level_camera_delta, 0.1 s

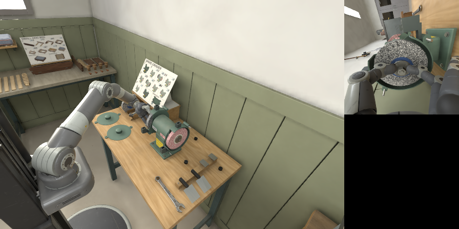R -87 713 929, 67 5 -74, 13 97 19, 23, tips 0 -24 158, 30 123 159, 0 22 160, -30 124 157. Base. Camera 882, 3 58 81, 100 -5 0

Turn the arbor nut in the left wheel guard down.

R512489510500500500499t500501500i500502498m500499500r500499500
